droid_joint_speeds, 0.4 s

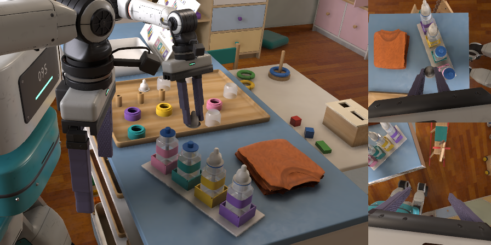R joints -12 134 44 123 -40 85 -127, 301 -219 323, 0 0 -100, 0 -100 0, 128. L joints 91 69 -85 115 -85 78 -9, 448 263 158, 18 -23 -96, -82 -58 -1, 30. Torso joints 301. Base. Camera 452 -757 760, -2 85 -52, 100 6 5

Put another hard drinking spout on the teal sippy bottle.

[0.00, 0.01, 0.00, -0.01, 0.01, 0.01, 0.00, 0.00, 0.11, -0.05, -0.01, 0.35, -0.01, 0.03, 0.45, 0.84, -0.003, 0.000, 0.000, 0.000]
